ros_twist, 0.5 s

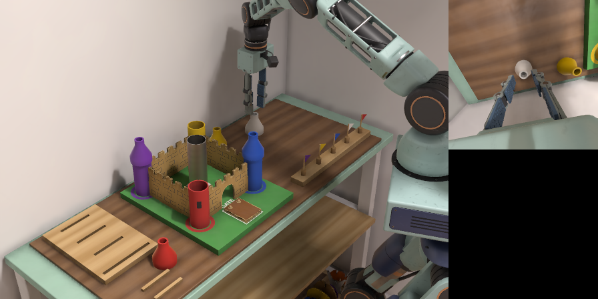R 518 -378 106, 0 0 -100, 40 91 0, 44. Base. Camera 96 1203 986, 26 -80 -54, -95 -30 -2

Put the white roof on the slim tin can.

twist: {linear: {x: 0.002, y: -0.001, z: -0.030}, angular: {x: 0.00, y: 0.00, z: 0.00}}
gripper: {position: 0.044}
cmd_vel: {linear: {x: 0.000, y: 0.000}, angular: {z: 0.000}}
